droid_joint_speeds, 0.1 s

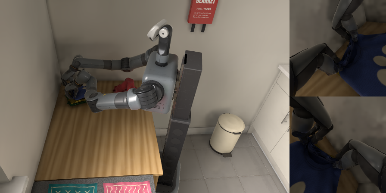R joints 45 24 -22 60 54 -63 -27, 723 -184 74, -1 1 -100, 75 67 -1, 1, tips 16 33 126, 24 51 125, 6 51 126, -13 47 121. L joints 67 11 -80 65 33 -68 86, 652 -96 73, -2 -1 -100, -99 -11 2, 0, tips 17 -34 124, 24 -51 125, 6 -50 125, -13 -47 121. Torso joints 637. Base. Camera -3 1039 1156, 9 -76 -65, -98 -18 8

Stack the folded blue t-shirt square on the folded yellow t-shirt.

[0.07, -0.07, -0.04, -0.20, 0.01, 0.09, -0.06, 1.00, 0.000, 0.000, 0.000, 0.000, 0.000, 0.000, 0.000, 0.000, 0.000, 0.000, 0.000, 0.000, -0.03, -0.04, -0.02, -0.13, -0.01, 0.10, -0.03, 1.00, 0.000, 0.000, 0.000, 0.000, 0.000, 0.000, 0.000, 0.000, 0.000, 0.000, 0.000, 0.000, 0.000, 0.000, 0.000, 0.00]
